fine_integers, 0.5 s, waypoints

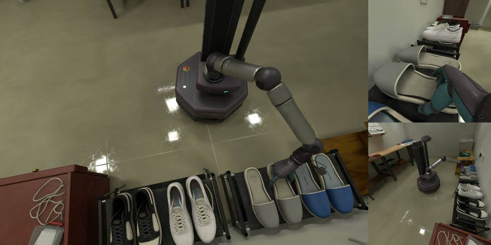R 681 337 383, 53 15 -83, 26 -97 -1, 56, tips 14 -1 124, 14 94 125, 6 45 62, -10 43 56, -22 42 51. Base. Camera 751 -101 1308, -36 -6 -93, -8 100 -3
68104,33741,38326,-29101,-3767,-8733,5625,1409,-150,12433,1429,9447,12512,627,4503,6231,-1033,4272,5623,-2200,4204,5111,0,0,0

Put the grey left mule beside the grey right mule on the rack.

68028,33690,38427,-29099,-3763,-8738,6408,1525,-696,12441,1497,10030,12506,628,4367,7263,-1018,4033,6175,-2180,4050,5574,4,3,0
